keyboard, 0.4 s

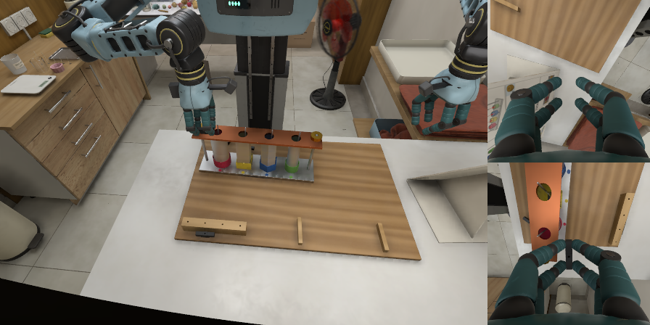R -115 401 457, 2 100 -1, -4 -1 -100, 6, tips 19 -11 131, 19 11 131, -19 12 131, -19 -11 131. L 431 407 455, 0 100 0, -27 0 96, 19, tips 19 18 131, 19 -18 131, -19 -18 131, -19 18 131. Base. Camera 608, -3 76 65, 100 4 0

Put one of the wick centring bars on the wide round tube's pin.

R> d15 r24 w33 e5 l1 x6 L> x1
